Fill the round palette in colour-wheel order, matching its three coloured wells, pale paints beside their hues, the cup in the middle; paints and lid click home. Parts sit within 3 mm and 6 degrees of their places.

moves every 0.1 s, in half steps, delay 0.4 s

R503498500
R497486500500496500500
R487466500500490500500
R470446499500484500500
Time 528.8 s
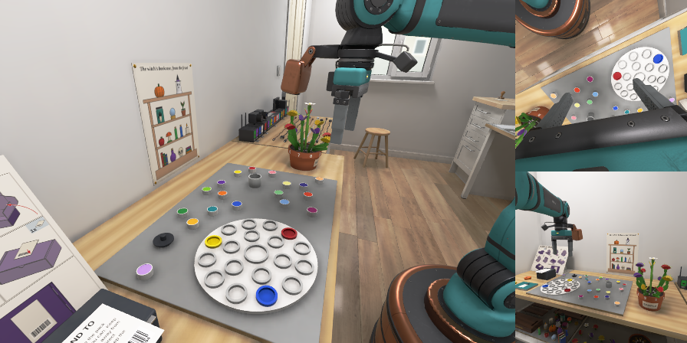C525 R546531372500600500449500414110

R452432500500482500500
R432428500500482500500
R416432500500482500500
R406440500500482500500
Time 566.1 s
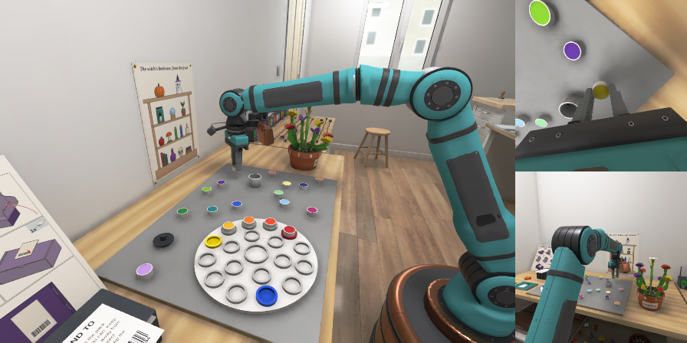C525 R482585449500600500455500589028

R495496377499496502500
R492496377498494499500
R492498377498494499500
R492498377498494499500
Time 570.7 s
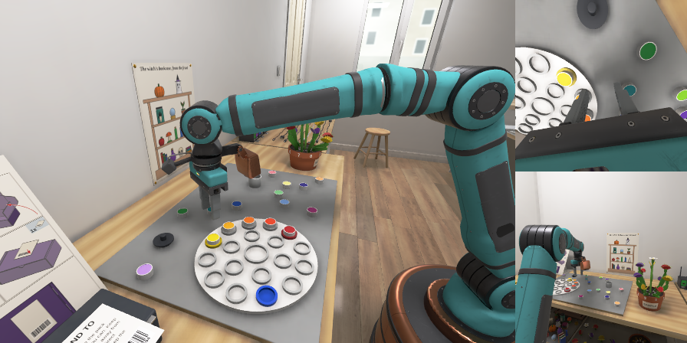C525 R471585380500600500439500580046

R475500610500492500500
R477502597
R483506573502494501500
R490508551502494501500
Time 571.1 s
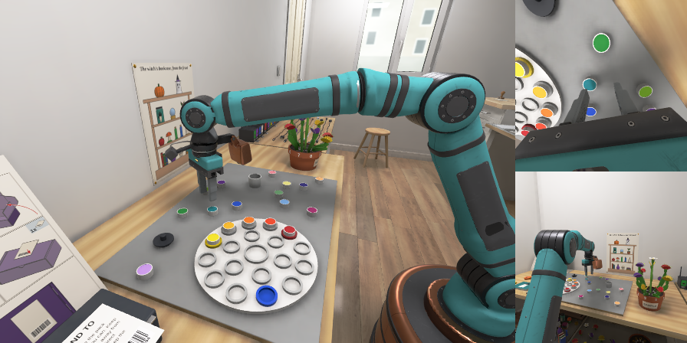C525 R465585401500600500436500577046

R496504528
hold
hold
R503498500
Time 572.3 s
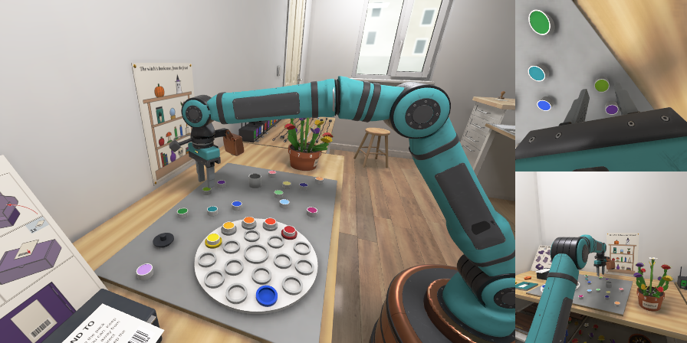C525 R460589423500600500431500573046

R503498500
hold
hold
hold
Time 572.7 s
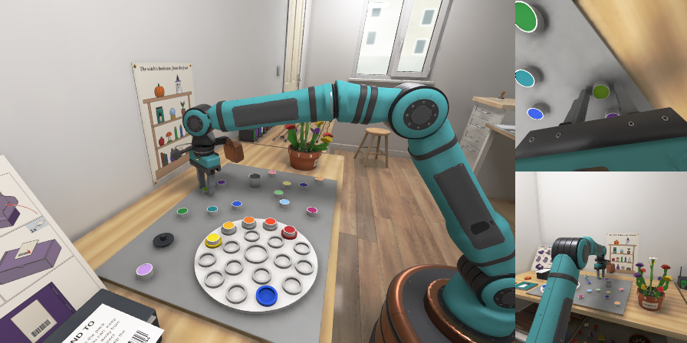C525 R460595423500600500431500573046

R502498501500500500460
R502498501500500500460
R503498500500500500464
hold
R503494500
R503478500
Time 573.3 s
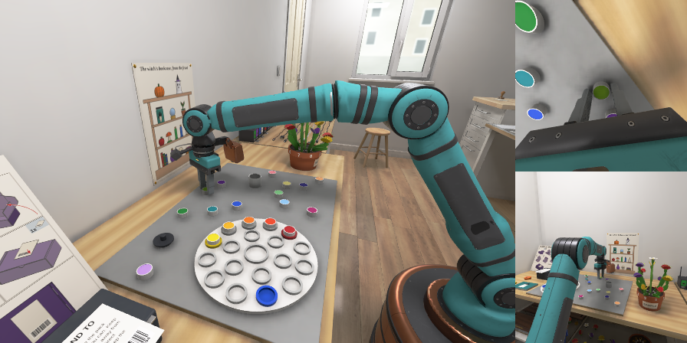C525 R460595423500600500431500573029

R504458495
R508444471
R514444440
R522458408
R524474389
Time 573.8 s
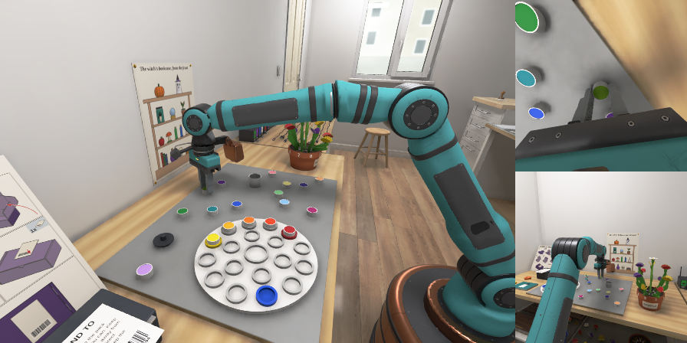C525 R460593423501600500431500573028

R527488379
R528496374
R528496374
R528496374
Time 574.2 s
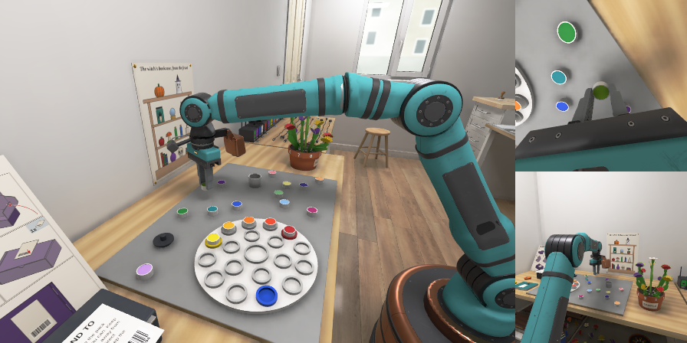C525 R462585411500600501431500573028

R528496374
R528496374
R528498374
R528498377
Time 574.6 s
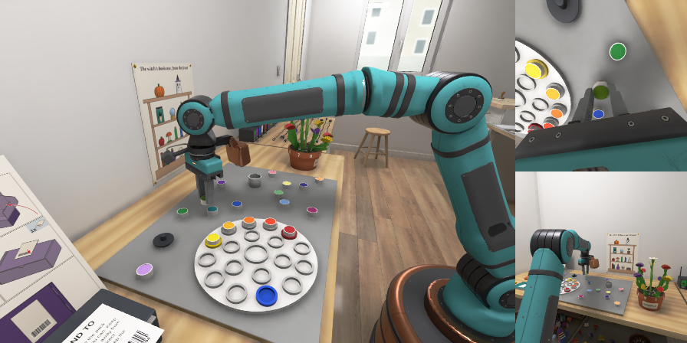C525 R466584389500600501431500573028

R526500386
R523504399
R516510424
R512512449
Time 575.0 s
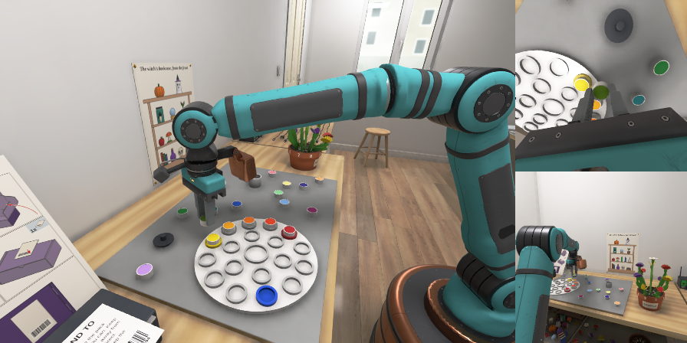C525 R471585366500600501431500573028

R508508473
hold
R504498498499500502500
hold
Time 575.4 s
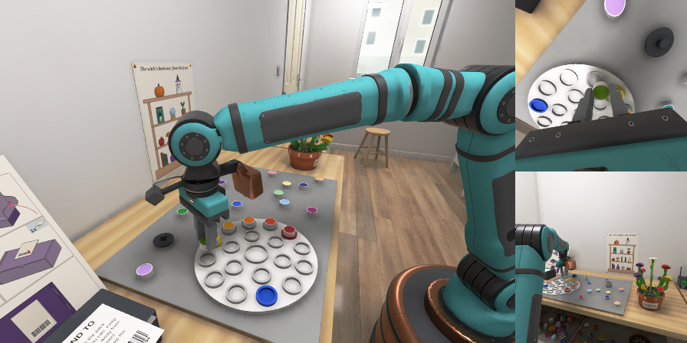C525 R474586349500600501431500573028

hold
R499508502
R499520502
R499528502
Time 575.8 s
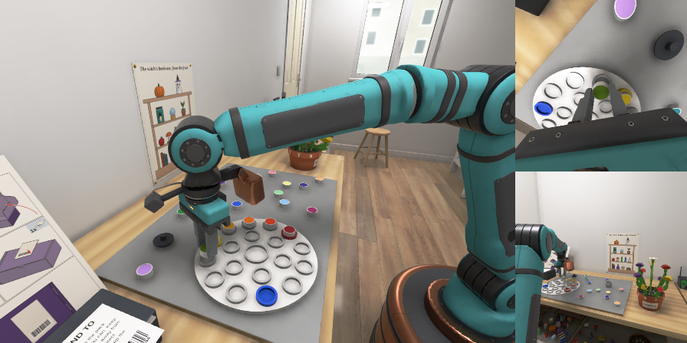C525 R475587346500600500431500573028

R502528501
R502530501
R502534501
R503532502
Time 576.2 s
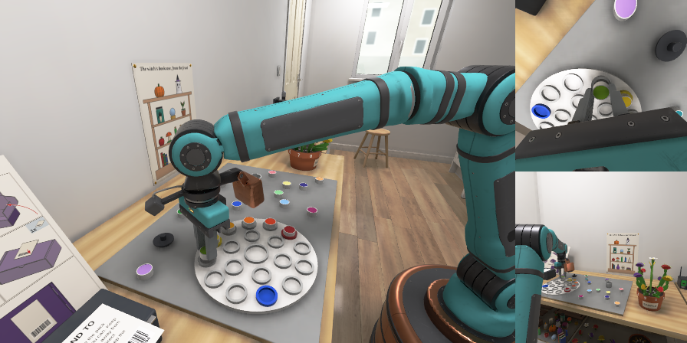C525 R475590346500600500431500573028

R503530502
R503516502
R504502501
R504498501
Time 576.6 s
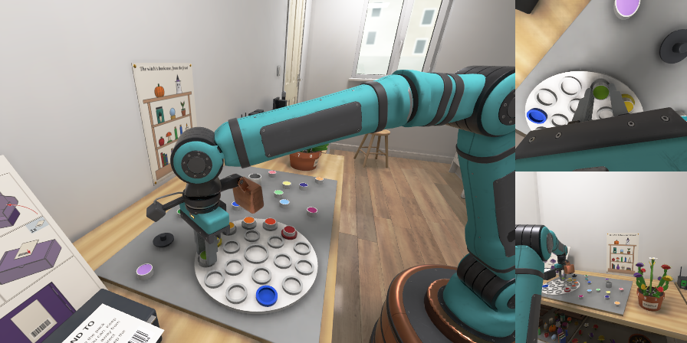C525 R474592346499600499431500573028

hold
hold
R503496502500500500518
hold
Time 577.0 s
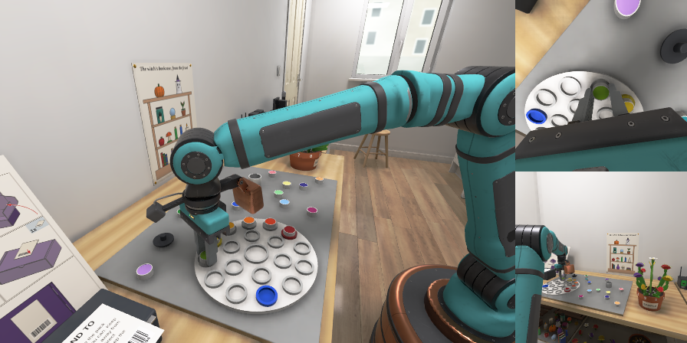C525 R474593346500600500431500573028

R502494501
R503490500
R503476500
R501462506
R486458527
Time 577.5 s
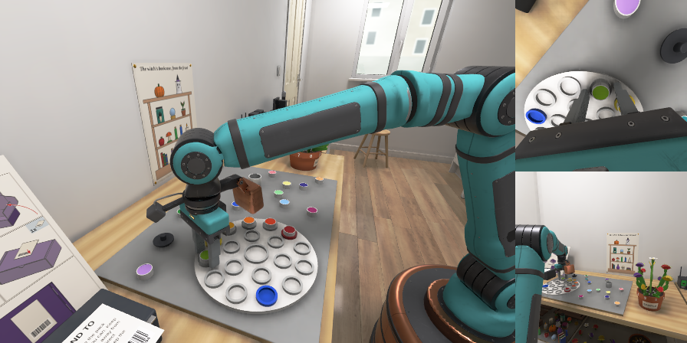C525 R474593347500600500431500573046

R470466555
R454480581
R447488593
R445492599
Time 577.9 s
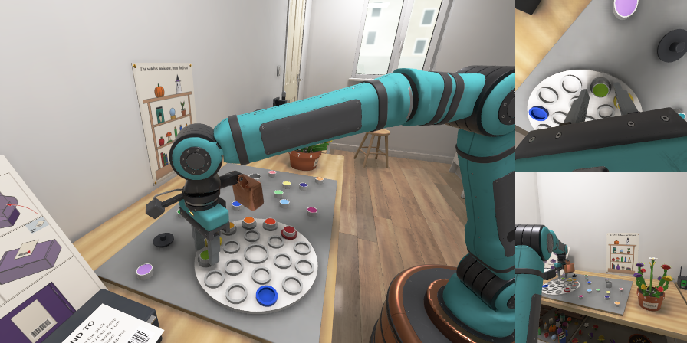C525 R474590347500600500431500573046

R444496601
R444496601
R445498599
R448500592
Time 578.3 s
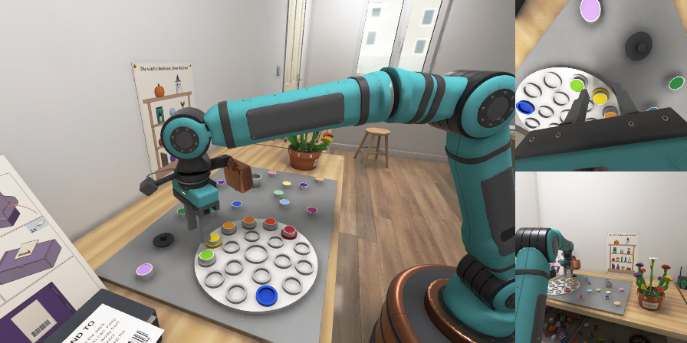C525 R467585359500600500431500573046

R457502581
R466506562
R478508544
R489506524
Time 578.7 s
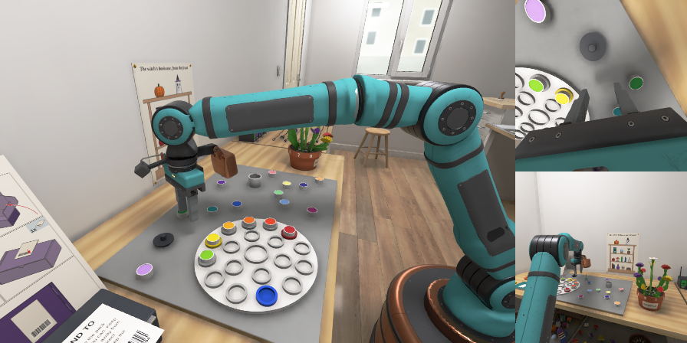C525 R457585377500600499431501573046

hold
hold
hold
R502518501
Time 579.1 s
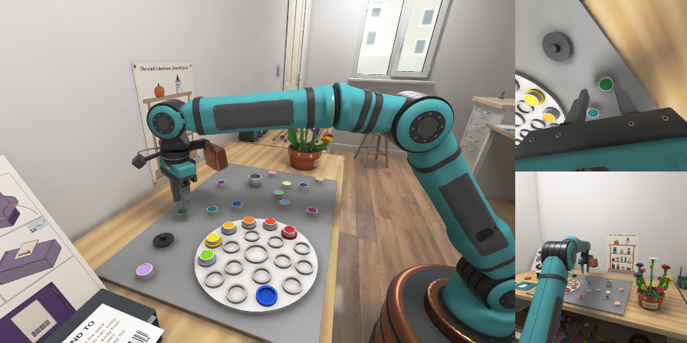C525 R449587389500600499431500573046

R502536501
R502542501
R502530501
R503512500
hold
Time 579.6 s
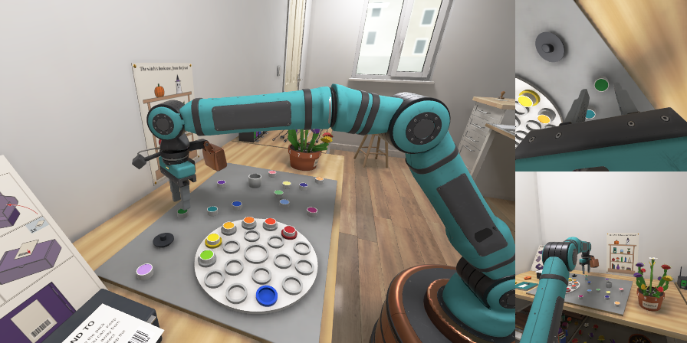C525 R449588390500600500431500573046

R503498500
hold
hold
R502496501500500500460
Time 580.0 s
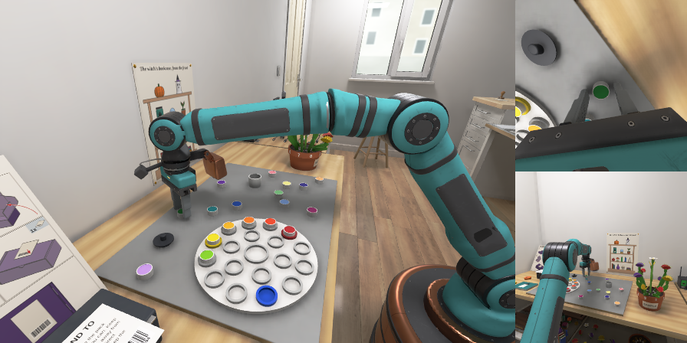C525 R449595391500600500431500573046

R503496502500500500460
R504496501500500500460
R503496500500500500471
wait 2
R502486501
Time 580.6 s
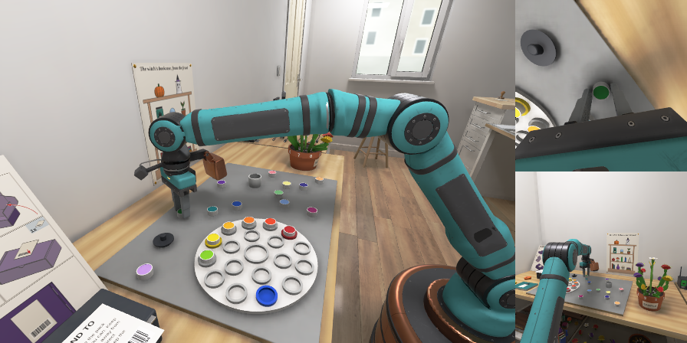C525 R449595390500600500431500573029

R504468501
R511452486
R525444461
R540452432500502500500
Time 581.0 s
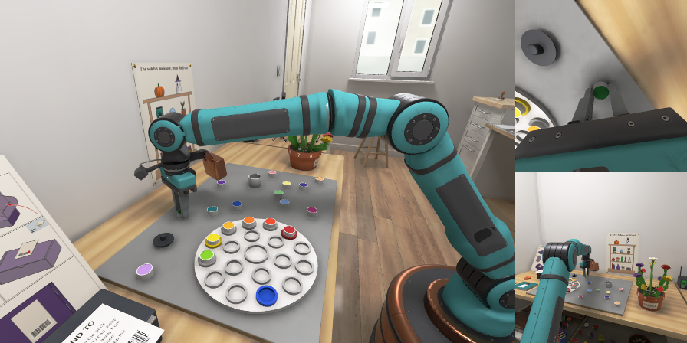C525 R449595390500600500431500573028

R553466410
R560482397500504500500
R562490391
R565494391500504500500
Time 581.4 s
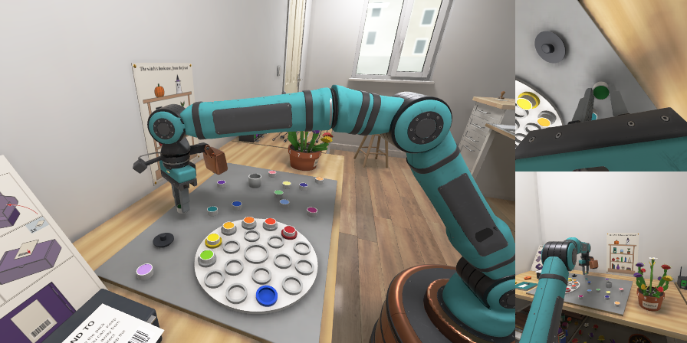C525 R450589388500600500431500573028

R565496391
R565498391500504500500
R564498393
R560498397498504499500
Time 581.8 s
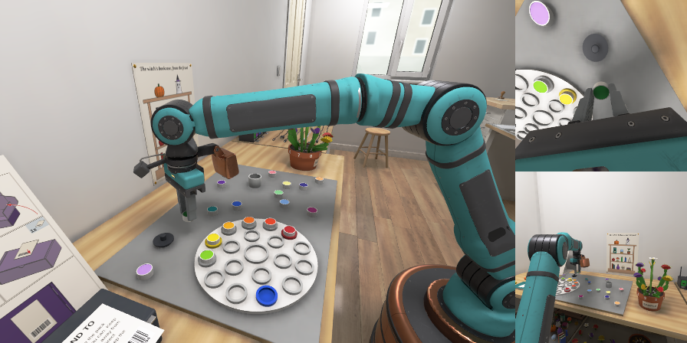C525 R460584370500600500433500574028

R557502405
R546506422498504499500
R534510443
R522510466
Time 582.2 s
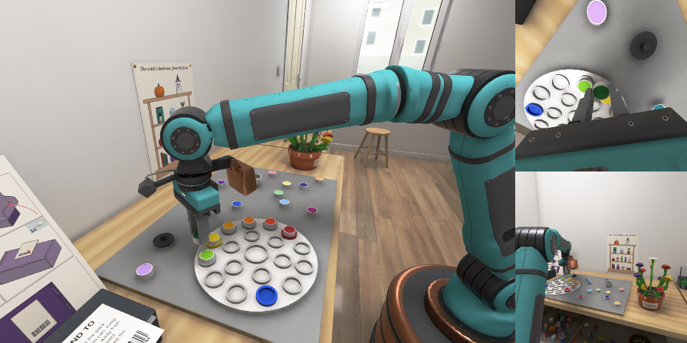C525 R471585351500600501435499576028

hold
hold
hold
R502508501
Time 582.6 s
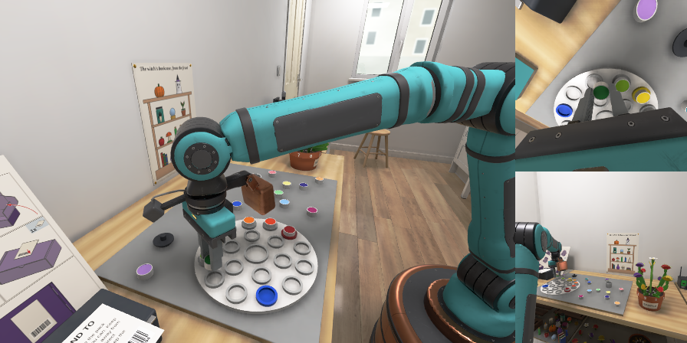C525 R479586336500600500436500577028

R500520500
R500528500
R500528500
R502530501500502503500
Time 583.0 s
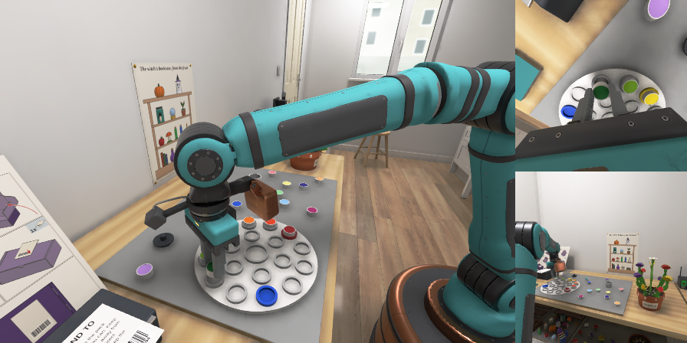C525 R481587334500600500436500577028

R504534501
R503532500
R503530500
R503514500
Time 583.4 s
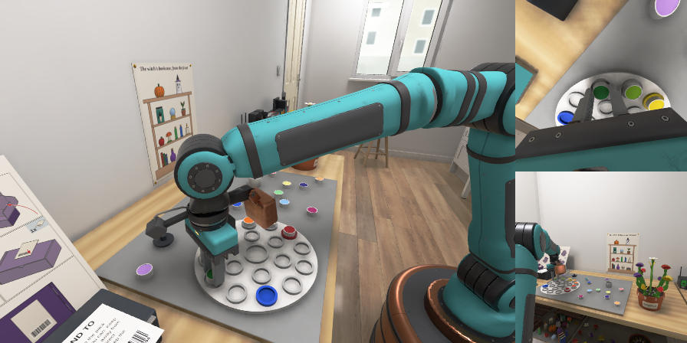C525 R480592334500600500436500577028

R503502500
R503498500
hold
hold
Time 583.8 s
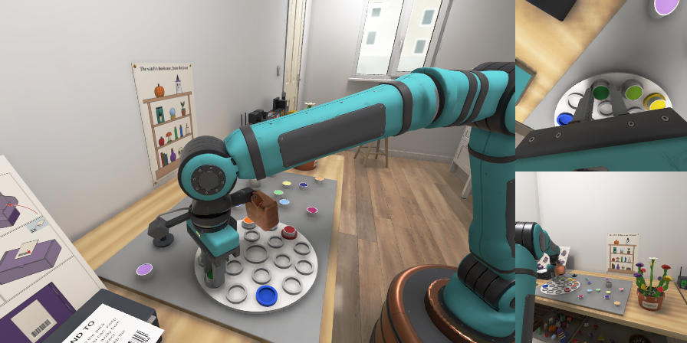C525 R480593334499600500437499578028

R503496500500500500518
hold
R503494500
R503490502
R503476502
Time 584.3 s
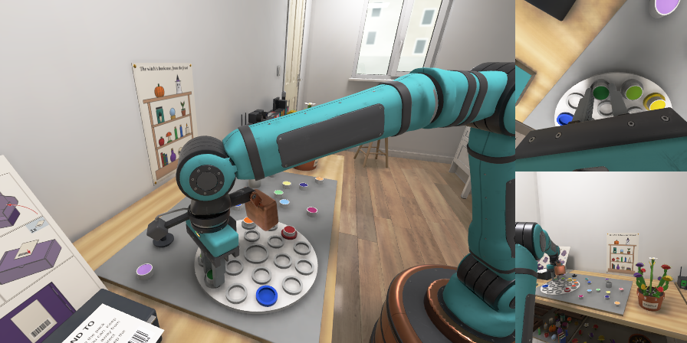C525 R480593334500600500437499578028

R502462507
R495460532
R491466564500502500500
R484480592
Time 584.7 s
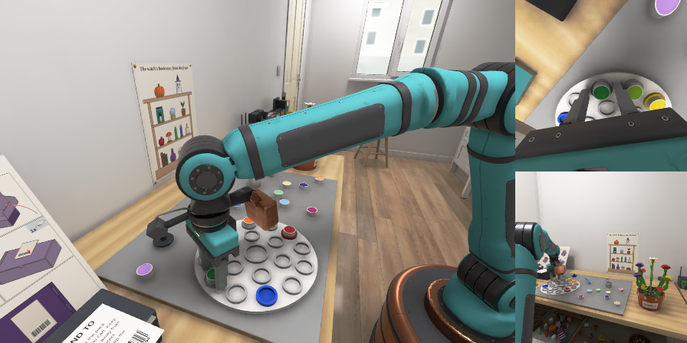C525 R480592334500600500437500578046

R483488606500504500500
R482494610500504500500
R482496613500504500500
R482496613
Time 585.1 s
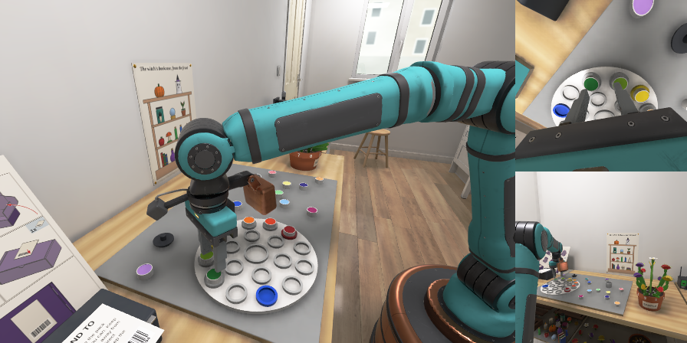C525 R479586341500600500437500578046

R481496612500504500500
R481496612
R481498612502504501500
R484500604502504501500
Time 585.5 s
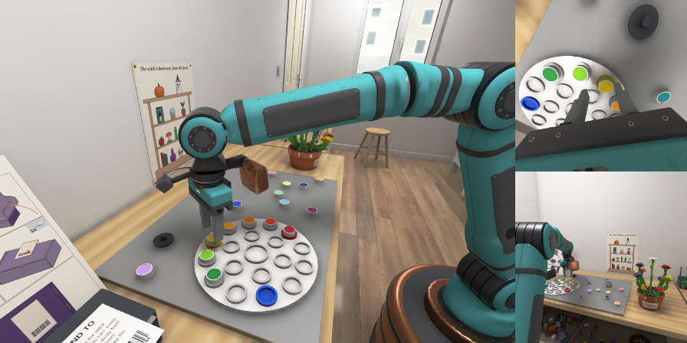C525 R475585360500600500439500579046

R486502593502504501500
R488506570
R495508549500504500500
R497506526
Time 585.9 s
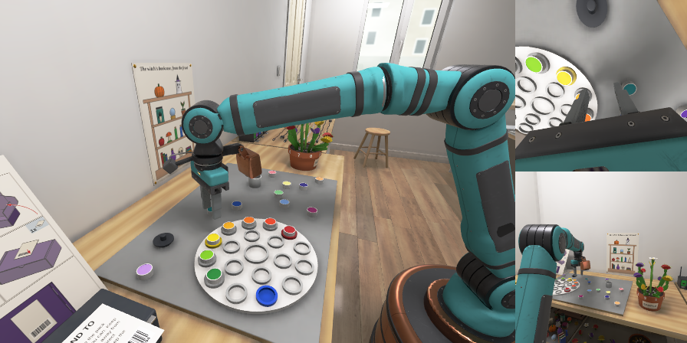C525 R471585381500600500441500580046

hold
hold
hold
R504518501
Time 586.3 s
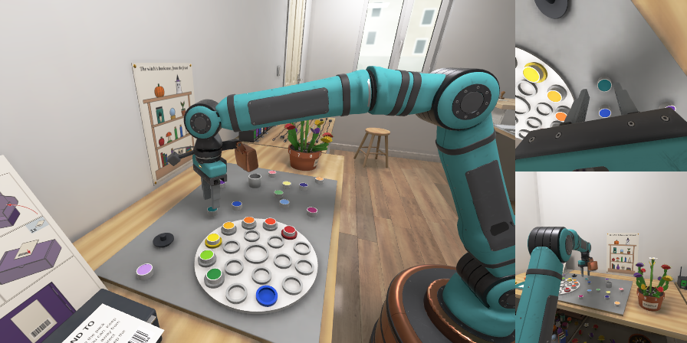C525 R469587393500600500442500582046

R504536501
R503542502
R502530501
R503514500
R503504500
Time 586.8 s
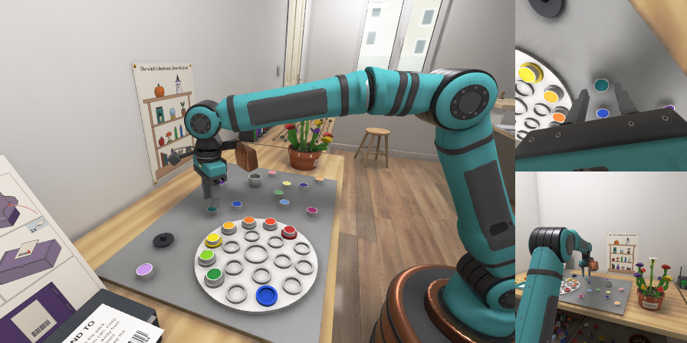C525 R469588393500600500443500582046

hold
hold
R502496501500500500460
R503496500502500501460
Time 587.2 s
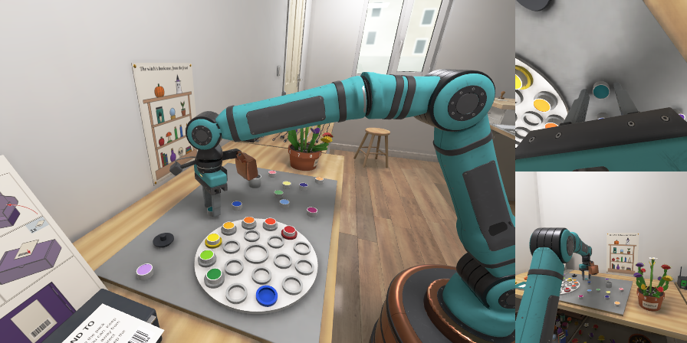C525 R469595394500600500443500582046

R503496500502500501460
hold
R502486501
R502468501
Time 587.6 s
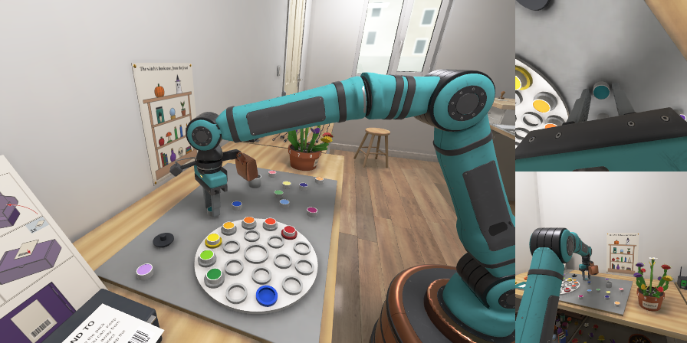C525 R469595394500600500443500582030

R507452488
R517444462
R526452431
R534466408
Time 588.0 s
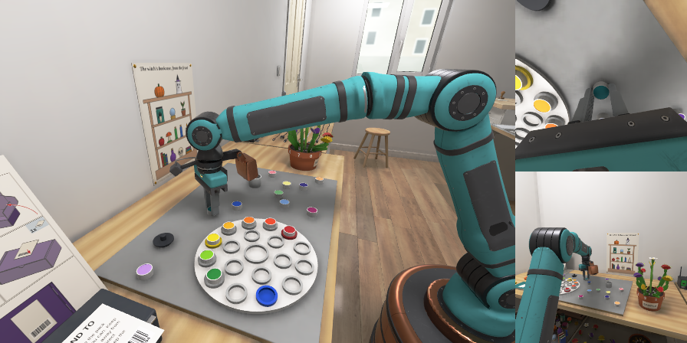C525 R469594393500600500443499582028

R537482394
R540492391
R541494390
R541496390
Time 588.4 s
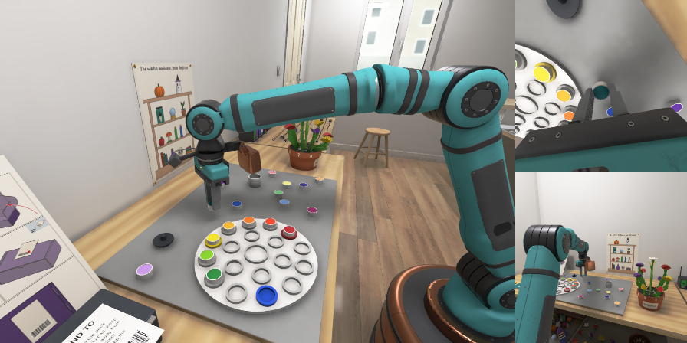C525 R472585386500600501443499582028

R539498388
R539498388
R541498390
R541498390
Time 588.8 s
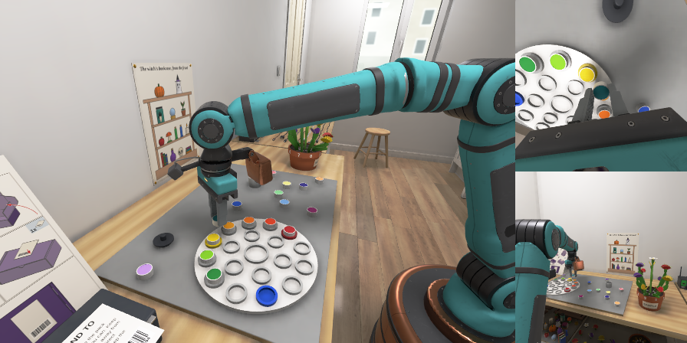C525 R479584366500600501443499582028

R540500394
R537502402
R529506421
R522510443
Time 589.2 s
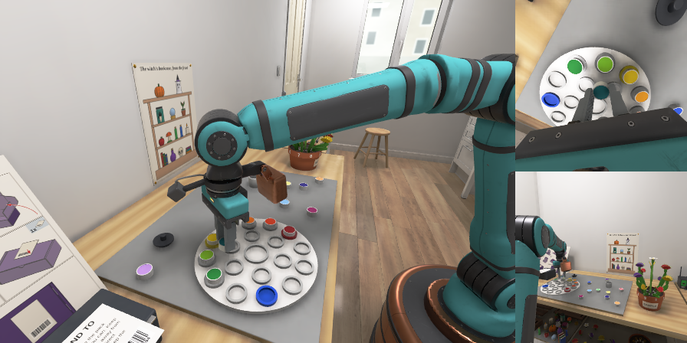C525 R485585346500600501443499582028

R513510467
R508506483
hold
hold
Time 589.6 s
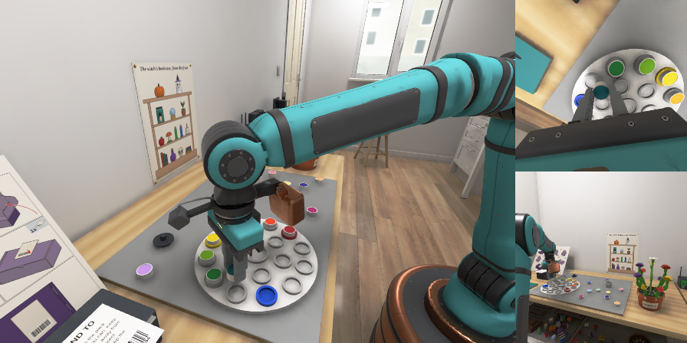C525 R491586329499600501443499582028

hold
R500508503
R499520502
R499528502
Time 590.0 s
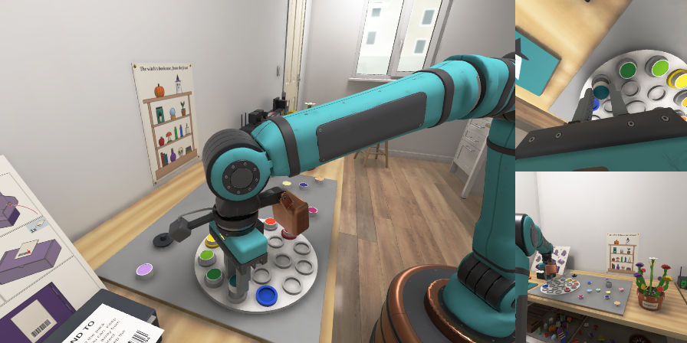C525 R492587326500600500443499582028

R500526500
R503530500
R503534500
R502534501
R502530501
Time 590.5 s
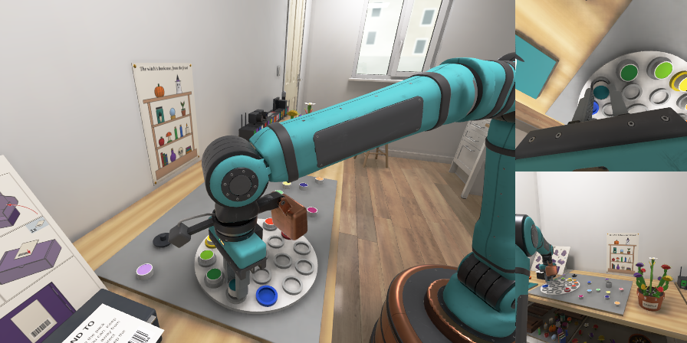C525 R492591326500600500443500582028

R502516501
R502500501
R502498501
hold
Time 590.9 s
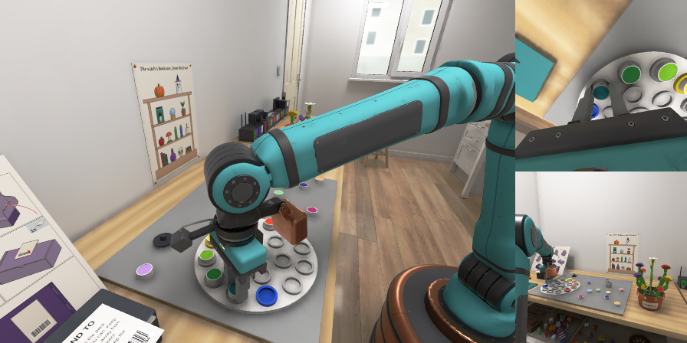C525 R492593326499600500443499582029

hold
R503496500500500500518
hold
R503494500
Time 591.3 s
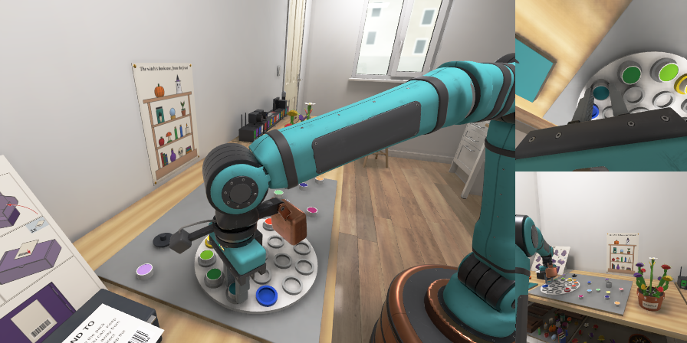C525 R492593326500600500443500582028

R503490502
R503476502
R502462507
R500458533
R498466567
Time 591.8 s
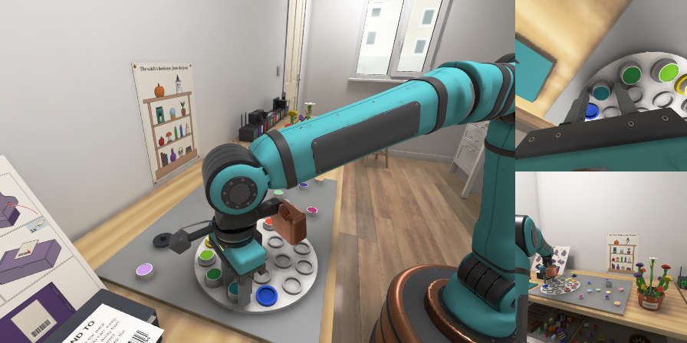C525 R492593326500600500443500582046

R493478599
R494488615
R493494619
R493496622
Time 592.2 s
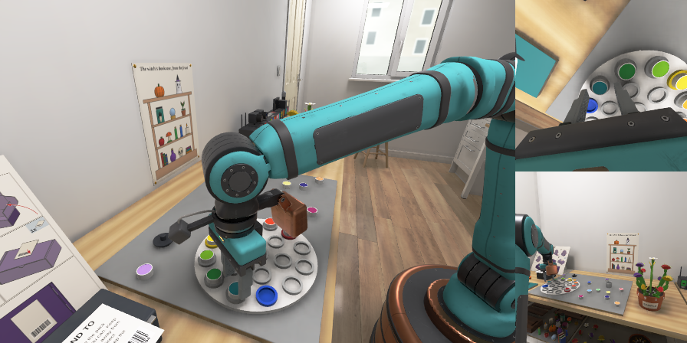C525 R492588327500600500443500582046

R493496622
R493496622
R495496620
R493496619
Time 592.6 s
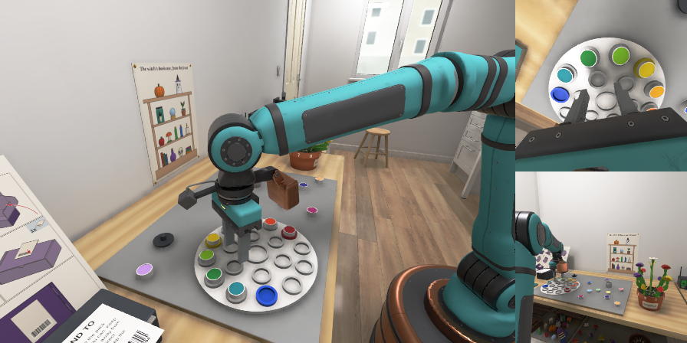C525 R490585346500600500443500582046

R492498621
R493498619
R494500612
R496502599
